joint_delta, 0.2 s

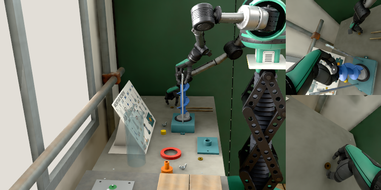R joints 23 24 -41 58 4 -38 54, 524 -261 31, 0 0 -100, 97 -25 0, 26, tips 15 18 124, 15 75 125, 6 43 74, -10 40 66, -21 39 59. L joints 100 29 -128 120 34 -55 79, 406 36 278, 12 19 -97, -83 56 1, 22, tips 15 -27 124, 23 -64 125, 5 -63 125, -10 -42 56, -22 -41 51. Torso joints 441. Base. Camera 166 1783 795, 25 -91 -32, -97 -25 -5

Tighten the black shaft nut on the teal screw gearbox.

R500500500497500504500500t500500500i500500500m500500500r500500500l499500500 L530560460487516733243485t501486496i500507498m500505498r500501500l501500501 B500500500
